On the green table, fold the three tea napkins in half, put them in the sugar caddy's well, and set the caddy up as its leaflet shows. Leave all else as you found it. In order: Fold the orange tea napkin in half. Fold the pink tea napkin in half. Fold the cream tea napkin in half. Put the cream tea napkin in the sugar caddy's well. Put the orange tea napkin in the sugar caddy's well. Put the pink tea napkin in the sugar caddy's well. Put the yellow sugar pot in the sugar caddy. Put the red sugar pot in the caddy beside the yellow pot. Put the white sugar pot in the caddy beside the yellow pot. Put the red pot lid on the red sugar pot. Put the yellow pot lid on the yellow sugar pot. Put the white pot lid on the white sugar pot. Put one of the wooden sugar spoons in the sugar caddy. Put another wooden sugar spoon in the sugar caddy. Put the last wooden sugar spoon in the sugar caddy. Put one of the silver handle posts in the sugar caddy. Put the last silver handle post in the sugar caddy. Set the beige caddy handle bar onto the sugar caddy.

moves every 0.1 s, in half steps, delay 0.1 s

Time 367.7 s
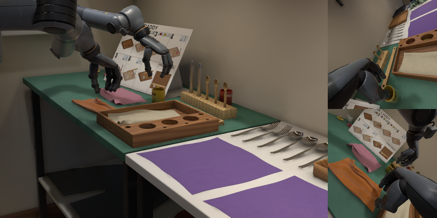C516 R453586615501600502570498572030t517523624i526570625m506570625r485570621e440516507 L495581644499600500403499525030t517476624i526430625m506430625r485430621e392530695

R510500467498508500500 L497498504 B500500523
R512500466498508500500 L497498504 B500500524
R512500466500508500500 L497500504 B500500524
R512500466500510500500e493492474 B500500524
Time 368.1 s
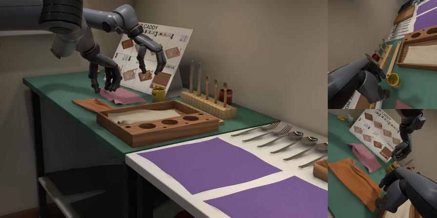C516 R452586615501600501569498572030t517523624i526570625m506570625r485570621e443516508 L488581657499600500401499517030t517476624i526430625m506430625r485430621e382530699

R513500464500510502500 L500500502500498500500 B500500524
R513498464500510502500 B500500525
R511500463500510500500 B500500525
R511500463500510500500 B500500525
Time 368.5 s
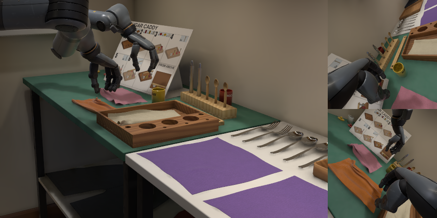C516 R452586616500600501569499572030t517523624i526570625m506570625r485570621e446515509 L482581668499600500400499508030t517476624i526430625m506430625r485430621e373530701

R513500464500510500500 B500500524
R515498464500510500500 L500500498 B500500523
R513500464498508500500 B500500523
R511500463498508500500 L500500498 B500500523
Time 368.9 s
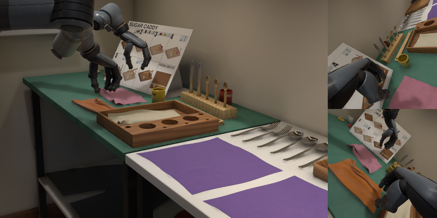C516 R452586616500600502569499572030t517523624i526570625m506570625r485570621e449515510 L474581678499600500400499501030t517476624i526430625m506430625r485430621e363530703

R512500466500510500500 L500500498 B500500523
R512500466500510500500e489492470 L500500498500502500500 B500500522
R512500466500508500500e489490472 L503500496e502494500 B500500520
R510498467500508500500 L505498497 B500500519
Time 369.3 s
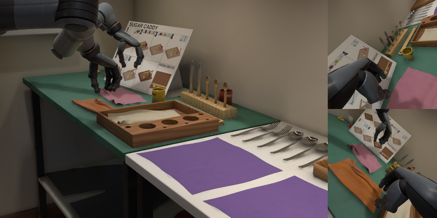C516 R452586616501600501569499572030t517523624i526570625m506570625r485570621e452515510 L467582687499600500400499495030t517476624i526430625m506430625r485430621e354530704

R512498470500508500500 L505498495 B500500518
R510502469500508500500 L503502494 B500500518
R509500471500508500500 L503500496500502500500 B500500517
R509500475500506500500 L503500496 B500500515
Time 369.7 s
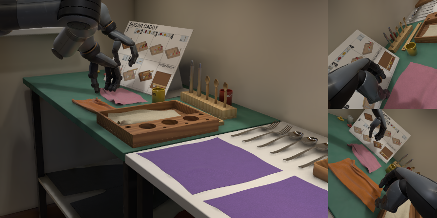C516 R452586615501600502570498572030t517523624i526570625m506570625r485570621e453514510 L462581692499600500401499489030t517476624i526430625m506430625r485430621e348529705

R508500477500506500500 L505500497 B500500513
R509500475498506500500 L505498495 B500500512
R508500479498506500500 L505498495 B500500511
R506500481500506500500 L505500495500502500500 B500500510
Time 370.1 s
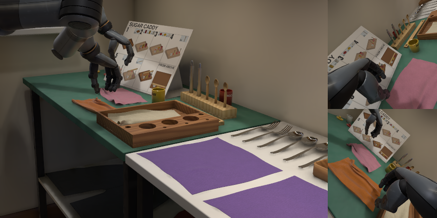C516 R453586614501600501570498571030t517523624i526570625m506570625r485570621e454514510 L457581697499600500401499486030t517476624i526430625m506430625r485430621e344530705

R505500485 L505500495 B500500508
R505500485500504500500 L505500493 B500500506
R504500487 L507500493500502500500 B500500505
R504498491500502500500 L507500493
